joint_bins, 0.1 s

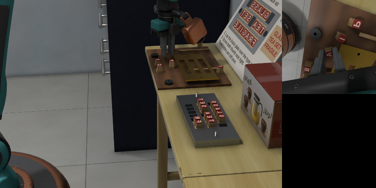R joints -37 10 106 0 63 88, 591 401 35, 0 0 -100, 78 63 0, 18. Camera 613 -1014 606, -7 88 -46, 100 7 -2

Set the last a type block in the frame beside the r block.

128 128 128 128 128 128 0
